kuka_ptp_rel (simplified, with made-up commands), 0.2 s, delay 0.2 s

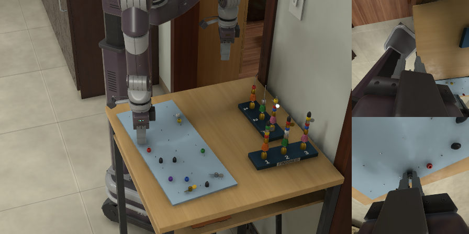R joints 66 58 35 95 0 -9 -100, 175 -453 823, 0 0 -100, 54 -84 0, 12. L joints -40 22 65 92 5 1 64, 256 23 908, -1 1 -100, 48 -88 -1, 26. Torso joints 856. Camera 889 -1619 1937, -36 71 -60, 89 46 1

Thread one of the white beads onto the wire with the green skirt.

R: PTP_REL {A1 -0.12, A2 -1.79, A3 0.04, A4 1.46, A5 0.03, A6 0.28, A7 0.09}
R: GRIP(9.5)
